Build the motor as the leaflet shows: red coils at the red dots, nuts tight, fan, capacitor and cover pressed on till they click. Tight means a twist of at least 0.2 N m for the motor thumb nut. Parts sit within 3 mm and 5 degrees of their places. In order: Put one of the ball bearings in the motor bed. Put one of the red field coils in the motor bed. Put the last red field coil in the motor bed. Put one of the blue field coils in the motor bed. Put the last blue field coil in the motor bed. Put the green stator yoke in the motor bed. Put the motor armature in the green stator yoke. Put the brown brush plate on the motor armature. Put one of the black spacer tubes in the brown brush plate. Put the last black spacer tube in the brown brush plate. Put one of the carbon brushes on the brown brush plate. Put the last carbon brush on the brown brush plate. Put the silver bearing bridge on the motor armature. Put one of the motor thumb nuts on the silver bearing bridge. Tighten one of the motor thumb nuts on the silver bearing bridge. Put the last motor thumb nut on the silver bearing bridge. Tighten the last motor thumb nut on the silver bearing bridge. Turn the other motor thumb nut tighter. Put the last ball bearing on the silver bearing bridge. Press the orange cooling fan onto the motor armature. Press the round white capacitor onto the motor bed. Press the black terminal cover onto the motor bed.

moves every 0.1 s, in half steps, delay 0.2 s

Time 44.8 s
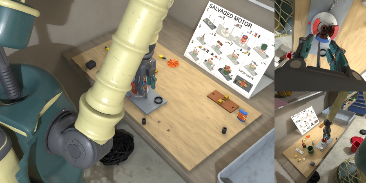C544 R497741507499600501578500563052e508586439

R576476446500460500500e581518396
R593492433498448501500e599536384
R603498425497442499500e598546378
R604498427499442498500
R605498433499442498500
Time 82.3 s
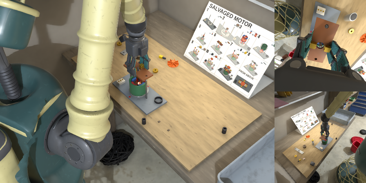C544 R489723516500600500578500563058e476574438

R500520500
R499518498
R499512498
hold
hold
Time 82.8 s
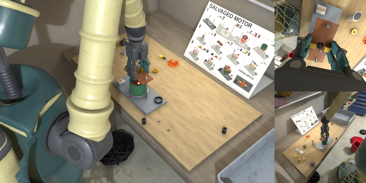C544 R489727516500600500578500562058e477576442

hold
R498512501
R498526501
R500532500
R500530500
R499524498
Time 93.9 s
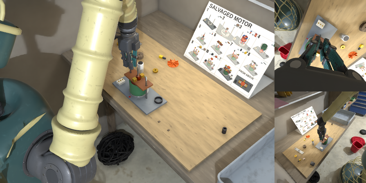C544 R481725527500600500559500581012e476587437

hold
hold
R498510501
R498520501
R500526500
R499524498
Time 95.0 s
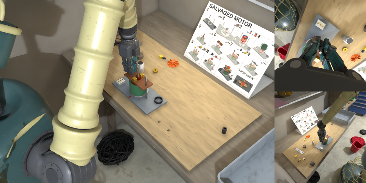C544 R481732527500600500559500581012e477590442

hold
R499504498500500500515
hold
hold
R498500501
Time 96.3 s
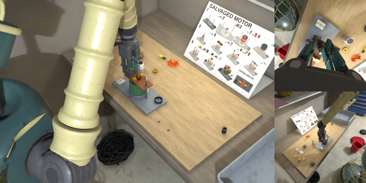C544 R481733527500600500559500581027e477590442

R503418498
R523420484500504500500
R550436467500506500500
R578474448500510500500
R596510435498514501500
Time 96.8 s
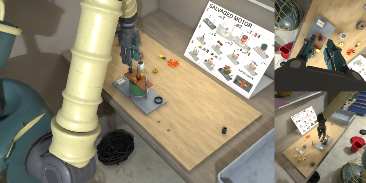C544 R481718526500600500559499580035e476584431

R602530429498518501500e542500465
R603532431500518500500
R602530429499516498500
R602528429499516498500
R604530428499518498500
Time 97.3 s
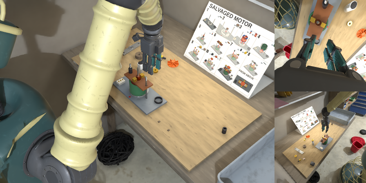C544 R507717508499600501570500571035e488582419

R604530428499518498500
R602530429499516498500
R602530429499516498500
R605530430499518498500
R605528430499518498500
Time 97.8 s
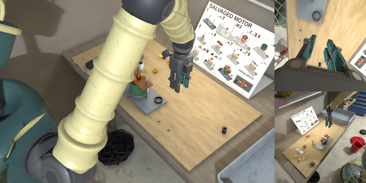C544 R532724491499600500579500561035e501585409

R605528430499516498500
R602530429499516498500
R596534435501516497500
R583536444501514497500
R555540463499510498500
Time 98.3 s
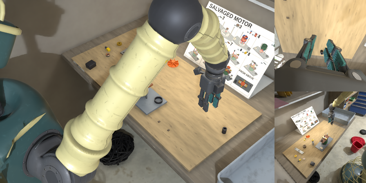C544 R560732471499600500588501548035e515591399

R525542483
R507528496
hold
hold
hold
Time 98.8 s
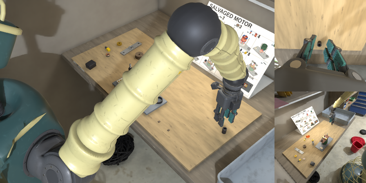C544 R575744461499600500592501540035e524597398

R506514491
R511530481499498498500
R508540480
R504538488
R499536496
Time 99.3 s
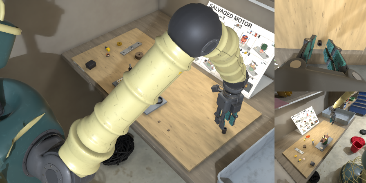C544 R576747459500600500592500540035e525599398

R500532500
R500520500
hold
hold
hold
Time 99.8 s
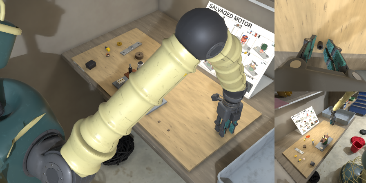C544 R577756457500600500591500540035e529603401

hold
R498500501500500500465
hold
hold
hold
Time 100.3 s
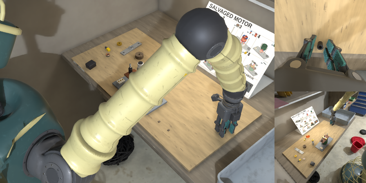C544 R577755457500600500591500540035e529603401

hold
hold
R492480503
R481460511
R451452531500496500500
R422454550500492500500
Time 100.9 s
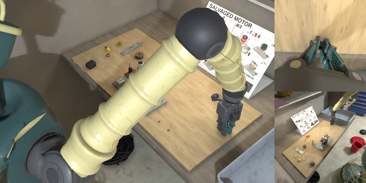C544 R577754457500600500591500540012e528602401

R407454560500492500500
R404454562500492500500
R405452559500492500500
R403452560501492502500
R404454562501492502500
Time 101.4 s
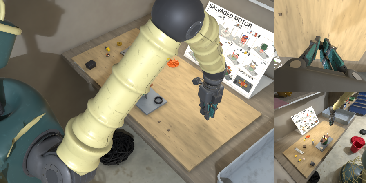C544 R557742470501600500589499546012e514592406

R404454562499490503500
R403454560499490503500
R406454561501492502500
R404454562501492502500
R404452562501492502500
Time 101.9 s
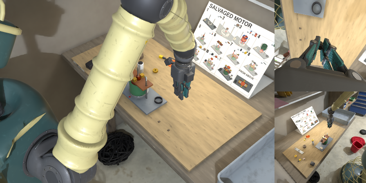C544 R531729486501600500585499553012e497584411

R406454561501492502500e443482519
R406454561501492502500e444486521
R407460560501492502500
R417470553501492502500
R446498534
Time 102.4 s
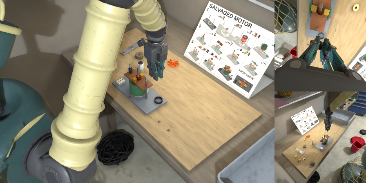C544 R506717503501600500581499559012e481579417

R473524518
R491524508
hold
hold
hold
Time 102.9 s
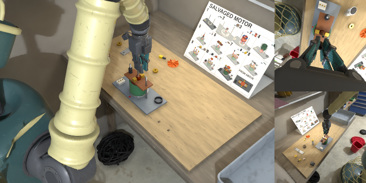C544 R493716511500600500579500562012e476579423

R509502489
R519504478
R523502473500498500500
R521502474
R513506484
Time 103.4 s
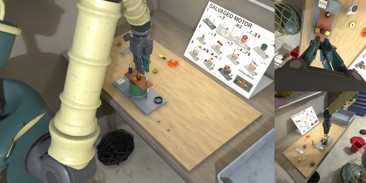C544 R495717509500600500579500562012e477579421

R506510494
R501512497
R499512498
R500510500
R498512501
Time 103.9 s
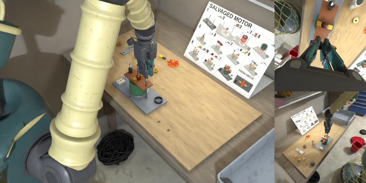C544 R498719505500600500578500563012e479579419

R498516501
R500522500
R500524500
R500522500
R500512500
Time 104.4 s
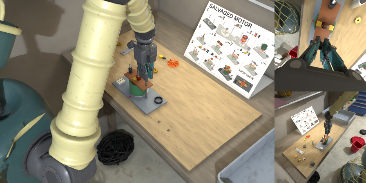C544 R498723505500600500578500563012e480581422

hold
hold
R498510501
R498520501
R500524500
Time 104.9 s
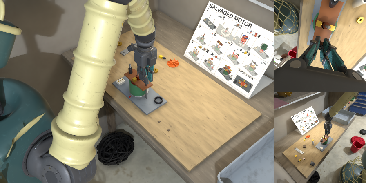C544 R498726505500600500578500563012e481582424

R500522500
R499518498
R499514498
hold
R498502501
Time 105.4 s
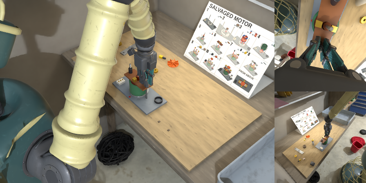C544 R498731505500600500578500562012e482584428

hold
hold
R498502501500500500515
hold
R500502500
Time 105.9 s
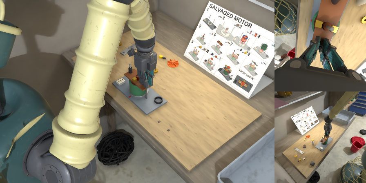C544 R498732505500600500578500562012e482584428

hold
hold
hold
R498484501
R498464501
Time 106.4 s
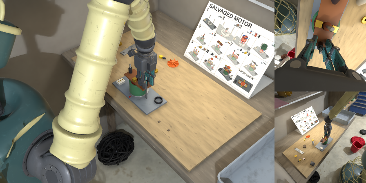C544 R498733505500600500578500562027e482584428

R499440498
R501426502
R504424521
R507438543498496501500
R514480575498492501500
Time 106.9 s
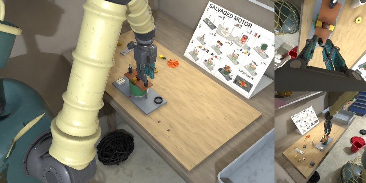C544 R498721505500600501578499563027e480580421

R519522600500488500500
R522544613500486500500
R522548613500486500500
R520546609500486500500
R520546609502486499500
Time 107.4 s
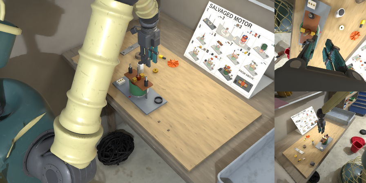C544 R502718526500600500573500569027e485587432

R521548611502486499500
R520550612502486499500
R521548611503486501500
R520548609503486501500
R520548605502486499500
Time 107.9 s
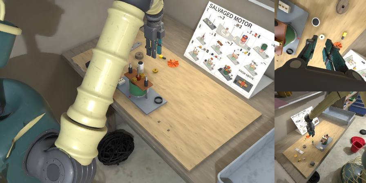C544 R509730555500600499563501577027e491608456

R518546599502488499500
R513542573503492498500
R507536543503494498500
R502520518
hold
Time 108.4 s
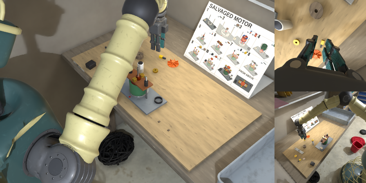C544 R514742581500600499554501584027e494632475

hold
hold
R502518499500504500500
R502536499501506502500
R500544500501504502500
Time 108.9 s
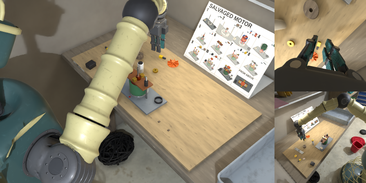C544 R514744583500600500553500585027e494635477

R502542499500504500500
R499536498
R497530499
R500518500
R500506500
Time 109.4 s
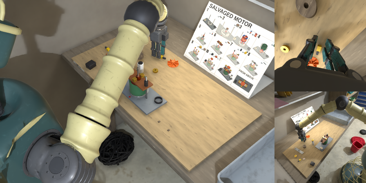C544 R515754583500600500557500582027e495640479

hold
hold
R500500500500500500473
hold
hold
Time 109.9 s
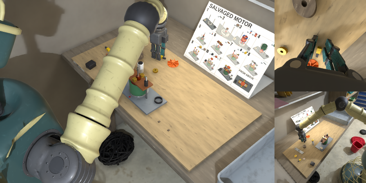C544 R515757583500600500557500582027e495641480

hold
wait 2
R499476498
R497450495
R491424482
R482414466500494500500
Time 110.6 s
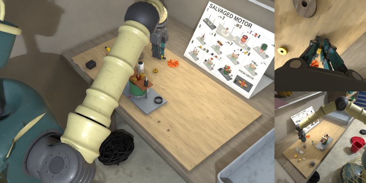C544 R515755583500600500557500582013e495640479

R472416444500476500500
R461424420498460501500
R453438404498452501500
R447450396498448501500
R442456392498446501500
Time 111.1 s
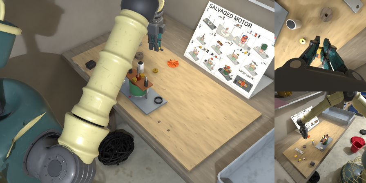C544 R509735571500600501542499591013e494620466

R444456391497448499500
R447456391496448501500
R445456392497448502500
R445458392497448502500
R444456391498448501500
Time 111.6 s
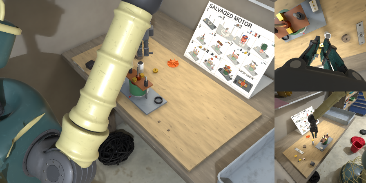C544 R494722543501600501495499600013e497599442

R444456391498448501500
R446462394498450501500
R452488407497458502500
R463516426497470502500
R477546455498484501500
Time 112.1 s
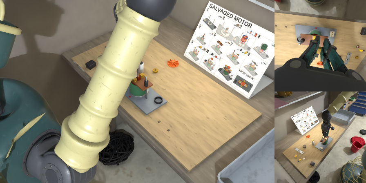C544 R479711514501600502450499586013e502588416

R487564477498494501500
R494572492
R499570498
R500562500
R499548498
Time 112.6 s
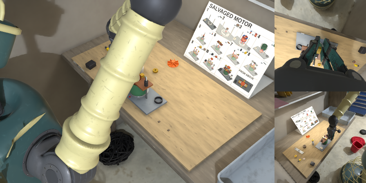C544 R473723503500600500438500578013e504589416

R499528498
hold
hold
hold
R502498503
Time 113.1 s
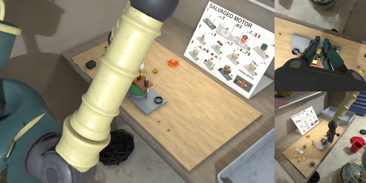C544 R473734503500600500438500578013e504592423

R507498507
R509500506
R509500506
R506500506
R506498506
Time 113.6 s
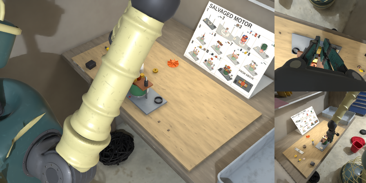C544 R474733503500600500438499578013e504592423

R507500507
R509500506
R510500508
R510498508
R511498509
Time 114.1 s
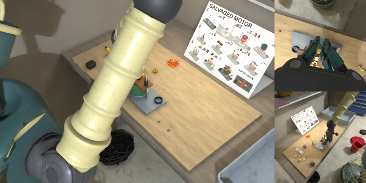C544 R476734505499600500438499578013e506593423

R509500511
R506500506
hold
hold
R501500502499500498515
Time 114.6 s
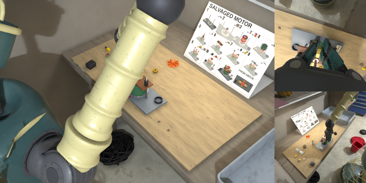C544 R479734507499600500438499578013e507594424

hold
hold
R499500498
hold
hold
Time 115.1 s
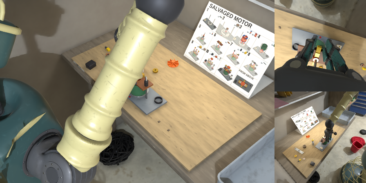C544 R479734507500600500438500578028e507594424

hold
hold
Re527516494
Re551530490
Re555536489
R500500500e554536490
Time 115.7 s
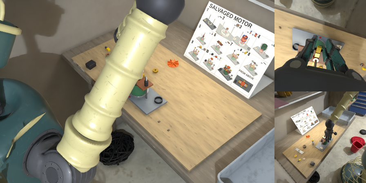C544 R479733507500600500438500578028e509595424

Re554538490
Re552540492
Re552542492
Re552546494
R498500501e550546493
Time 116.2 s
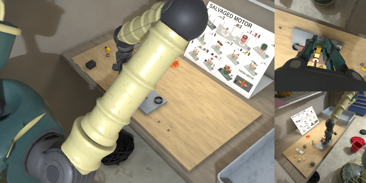C544 R479733507500600500438500578028e523606421

Re549548494
Re547550495
Re544552494
Re543554495
Re541554497
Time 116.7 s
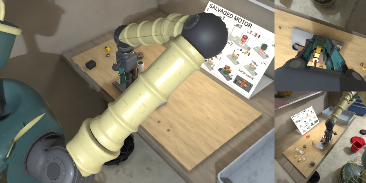C544 R479733507500600500438500578028e536618420

R498500501e539556498
Re538558499
Re535556498
Re533558499
Re531558499
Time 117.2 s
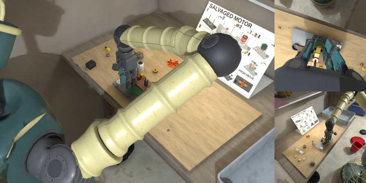C544 R479733507500600500438500578028e547633419

Re529558500
Re527560501
Re524558501
Re521558503
Re521560503
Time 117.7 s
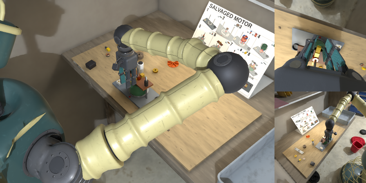C544 R479733507500600500438500578028e555649419

Re518560505
Re517560503
R498500501e513560506
R497500499501500502500e511560505
Re511560502
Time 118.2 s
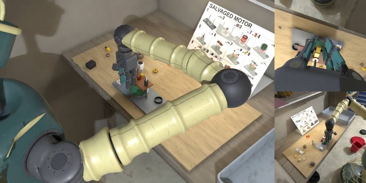C544 R479733507500600500438500578028e560665420

Re507562507
Re504560509
Re502560511
Re501560509
R498500501e499558510
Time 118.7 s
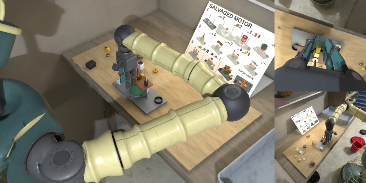C544 R479733507499600500438499578028e562681421

R498496501e501550512
R499478503e497504507
R497462502499502498500
R491442508500508500500e492444510
R485440520498522501500e488426515
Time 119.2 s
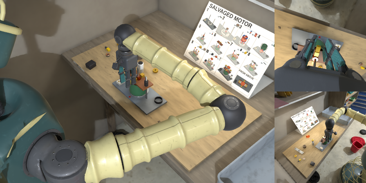C544 R479732507499600500438500578028e563693423

R474466537498554504500e479444533
R463496549497580507500e475476546
R461512553497590509500e477492544
R462512552499592510500e480496538
R460512551501594509500e480500538
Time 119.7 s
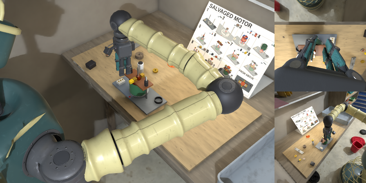C544 R473722514497600499471500596028e558680430

R460512551503592508500e480496535
R462512554504592507500e481492532
R463512556507592507500e477492534
R465512555509592506500e476492536
R469512557509592506500e472488538
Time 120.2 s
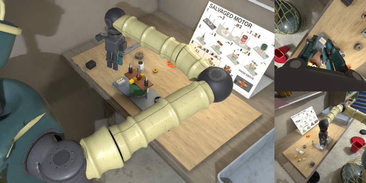C544 R463725529491599506554500584028e552678441

R470514559509592503500e467486544
R472514559511592502500e462484547
R475512560512592499500e457482551
R481512561511592498500e450482555
R485512563511592498500e444478557
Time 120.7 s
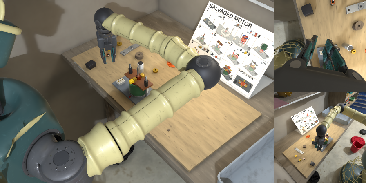C544 R455729545497598519599500514028e544675452

R485514563509592496500e436484562
R489514563510592493500e428486565
R492514563509592492500e422490567
R495512564506592491500e416494566
R496512563506592491500e412502566
